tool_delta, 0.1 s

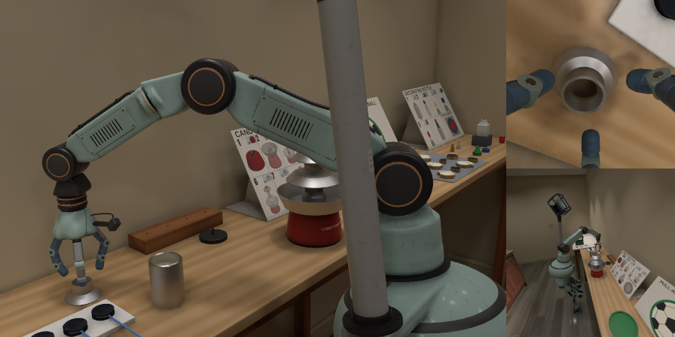R -390 503 989, 0 100 0, -66 0 -75, 67, tips 0 -42 146, 36 21 146, -36 21 146. Base. Camera 1369, -1 27 96, 100 3 0

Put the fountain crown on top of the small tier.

R498500501500500500501t500500500i500500500m499500500 B500500500
